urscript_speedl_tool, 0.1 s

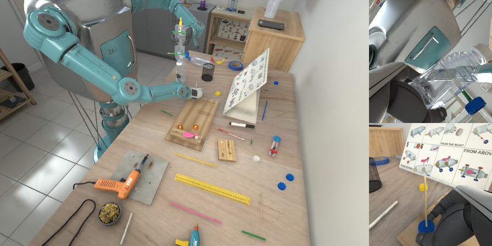R 107 688 899, 1 76 64, 100 0 -1, 13, tips 16 28 124, 15 68 125, 7 44 66. L 6 383 925, 6 -8 -99, 100 0 6, 21, tips 20 -29 123, 21 -66 125, 4 -63 124. Base. Camera 1471, 5 72 70, 100 -7 0

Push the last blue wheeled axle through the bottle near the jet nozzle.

speedl(in_tool([0.090, 0.010, -0.138, -0.14, -0.06, -0.11]), a=5) # right
rq_move(254) # right
set_thumb([0.000, -0.010, 0.000]) # right
set_index([0.000, 0.010, 0.000]) # right
set_middle([0.000, 0.000, 0.000]) # right
speedl(in_tool([0.001, 0.003, 0.012, 0.00, 0.00, 0.00]), a=5) # left
rq_move(237) # left
set_thumb([0.000, 0.000, 0.000]) # left
set_index([0.000, 0.000, 0.000]) # left
set_middle([0.000, 0.000, 0.000]) # left
set_base([0.000, 0.000, 0.00])
